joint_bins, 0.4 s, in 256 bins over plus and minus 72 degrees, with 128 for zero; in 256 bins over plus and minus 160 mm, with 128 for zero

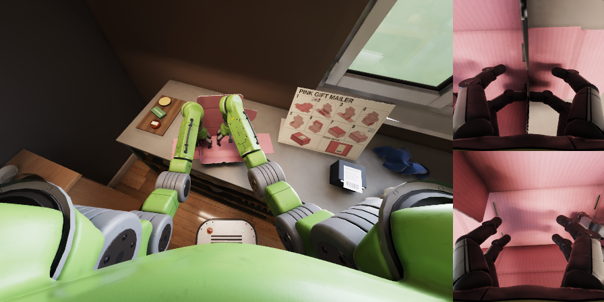R joints -21 12 45 48 132 132 61, 551 -16 63, 0 0 -100, -3 100 0, 90, tips 19 -52 146, 18 55 148, -18 51 147, -18 -42 148. L joints -7 8 38 58 47 -130 -35, 554 143 26, 0 0 -100, -2 100 0, 73, tips 18 45 142, 18 -45 147, -18 -8 123, -18 8 123. Torso joints 714. Base. Head 0 60. Camera 104 1 744, 49 0 -87, 0 -100 0

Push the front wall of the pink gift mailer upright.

116 84 158 154 111 151 122 179 128 128 128 128 128 128 128 128 128 128 125 127 128 129 127 127 128 129 128 148 128 128 128 128 128 128 128 128 128 128 128 128 128 128 128 128 128 128
